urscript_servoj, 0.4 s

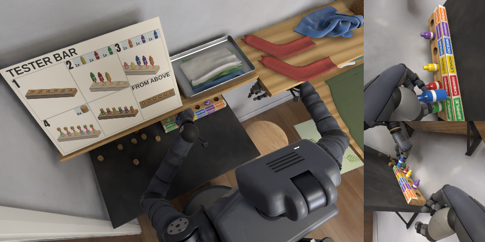R joints 1 52 6 81 118 -74 -73, 469 -386 73, 16 50 -85, 52 69 50, 10, tips 15 29 124, 15 65 125, 6 43 74, -10 40 66, -21 39 60. L joints 31 11 -49 112 3 -82 -14, 530 5 100, 50 32 -80, -54 84 0, 12, tips 15 -27 124, 15 -63 125, 7 -45 63, -10 -43 56, -22 -41 51. Torso joints 672. Base. Camera 98 219 1085, 38 -20 -90, -47 -88 0
servoj([0.0255, 0.9139, 0.1109, 1.4107, 2.0612, -1.2960, -1.2772]) # right
rq_move(228) # right
set_thumb([0.015, 0.029, 0.124]) # right
set_index([0.015, 0.065, 0.125]) # right
set_middle([0.006, 0.043, 0.074]) # right
set_ring([-0.010, 0.040, 0.066]) # right
set_little([-0.021, 0.039, 0.060]) # right
servoj([0.5442, 0.1961, -0.8616, 1.9631, 0.0543, -1.4270, -0.2475]) # left
rq_move(224) # left
set_thumb([0.015, -0.027, 0.124]) # left
set_index([0.015, -0.063, 0.125]) # left
set_middle([0.007, -0.045, 0.063]) # left
set_ring([-0.010, -0.043, 0.056]) # left
set_little([-0.022, -0.041, 0.051]) # left
set_torso([0.672])
set_base([0.000, 0.000, 0.0000])

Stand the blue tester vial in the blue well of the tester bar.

set_index([0.015, 0.064, 0.125]) # right
set_middle([0.006, 0.044, 0.074]) # right
servoj([0.6253, 0.0505, -0.9802, 1.8175, -0.0014, -1.4337, -0.1636]) # left
rq_move(255) # left
set_thumb([0.016, -0.038, 0.121]) # left
set_index([0.017, -0.052, 0.122]) # left
set_little([-0.022, -0.041, 0.050]) # left
